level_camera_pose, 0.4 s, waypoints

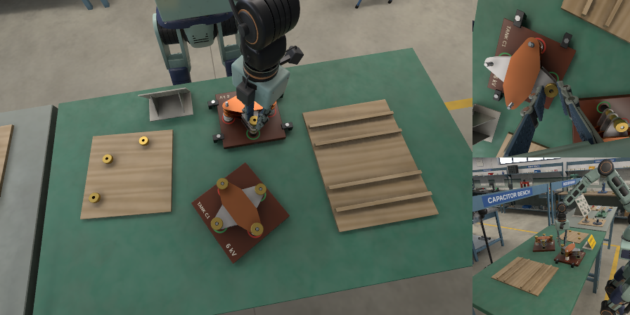R 36 494 279, 0 100 0, 74 0 -67, 27. Base. Camera 602, -3 94 33, 100 3 0
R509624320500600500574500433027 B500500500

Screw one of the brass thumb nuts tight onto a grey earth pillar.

R509624319500600500488500401001
